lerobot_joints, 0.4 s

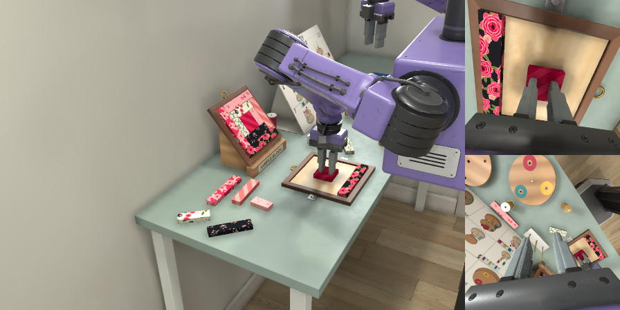R joints 127 99 82 127 -11 -156 38, 330 -411 313, 0 0 -100, -86 51 0, 35. L joints 105 -9 55 98 -61 -60 24, 342 -91 33, 0 0 -100, 100 1 0, 20. Torso joints 769. Base. Camera -67 985 737, 49 -72 -50, -84 -53 -6
{"right_j1.pos": 126.8, "right_j2.pos": 99.3, "right_j3.pos": 81.5, "right_j4.pos": 126.5, "right_j5.pos": -10.7, "right_j6.pos": -155.8, "right_j7.pos": 38.1, "right_grip.pos": 37, "left_j1.pos": 105.5, "left_j2.pos": -8.7, "left_j3.pos": 54.8, "left_j4.pos": 98.1, "left_j5.pos": -60.9, "left_j6.pos": -60.4, "left_j7.pos": 24.1, "left_grip.pos": 22, "t1.pos": 769.4, "forward.pos": 0.0, "left.pos": 0.0, "turn_left.pos": 0.0}

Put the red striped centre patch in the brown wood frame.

{"right_j1.pos": 126.9, "right_j2.pos": 99.3, "right_j3.pos": 81.6, "right_j4.pos": 126.6, "right_j5.pos": -10.7, "right_j6.pos": -155.8, "right_j7.pos": 38.1, "right_grip.pos": 37, "left_j1.pos": 105.6, "left_j2.pos": -8.9, "left_j3.pos": 54.8, "left_j4.pos": 98.7, "left_j5.pos": -61.3, "left_j6.pos": -60.1, "left_j7.pos": 24.2, "left_grip.pos": 22, "t1.pos": 769.4, "forward.pos": 0.1, "left.pos": 0.0, "turn_left.pos": 0.0}
